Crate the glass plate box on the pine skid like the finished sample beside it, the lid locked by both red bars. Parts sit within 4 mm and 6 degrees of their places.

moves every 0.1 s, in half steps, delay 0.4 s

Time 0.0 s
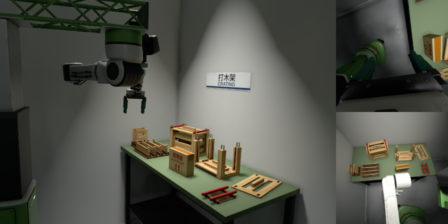C507 R453550587493600502588505547094e386496545

hold
R501498503
R508496512501500496500
R518492531506498490500e506520507
R530486550509496482500e509534510
R538480568514492475500e518546515
R542474585516490470500e523558518
R540472597516488463500e530570518
R534472606516484459500e533578515
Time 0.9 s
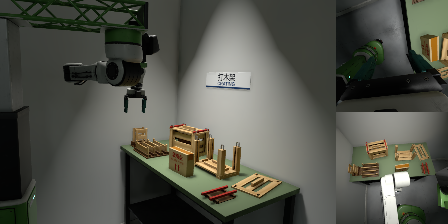C507 R455549590496600504588502547094e386497546

R524478608513480456500e538584513
R512490608511476455500e545588511
R498506604507474455500e548590504
R484526597502472456500e552590499
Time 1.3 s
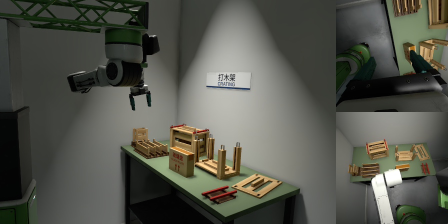C507 R463544607517598514582478552094e391509549

R474550584499470459500e552590492
R469574568495470464500e553586486
R470590550492472467500e550578483
R472598534487474472500e546568481
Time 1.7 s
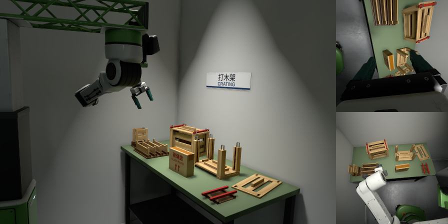C507 R466542629543587525562451562094e400526552

R475602520486478475500e542560480
R482594508488482480500e535548481
R489578502490486487500e526536482
R492554499492490493500e518524488
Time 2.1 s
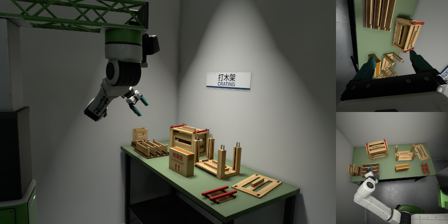C507 R460555644560574532532441574094e411543550

R497530497495494496500
R499510497
hold
R500498500500500500500
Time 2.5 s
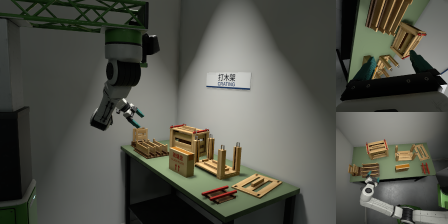C507 R456575647566567534513445583094e419553546

R500498500
hold
R501498503
R501492513501496496500
R505480530505490493500
R510468547508484490500
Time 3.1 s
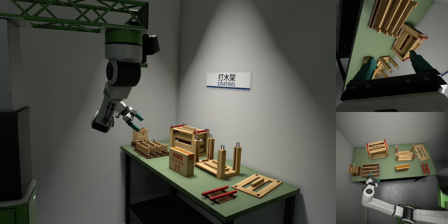C507 R456579646566567534510447584094e420555545

R514454563511478487500
R517444577514470482500e531492525
R521430590516464476500e540490530
R522420599516462470500e545486533
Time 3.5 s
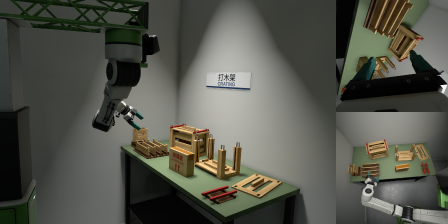C507 R457576651566564539505445583094e421554546

R520410602516458465500e550482537
R522406603514454458500e559482536
R524404599513452451500e566480534
R522410592512452447500e571480532
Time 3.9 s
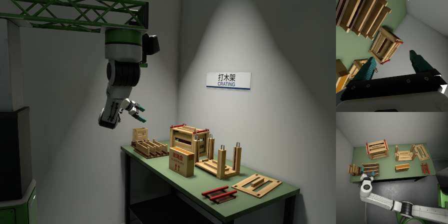C507 R461564668564550558478439576094e426552552

R520418585510450442500e579480529
R523434573505452438500e585480524
R526452560502454434500e587480519
R531474547498454435500e589482513
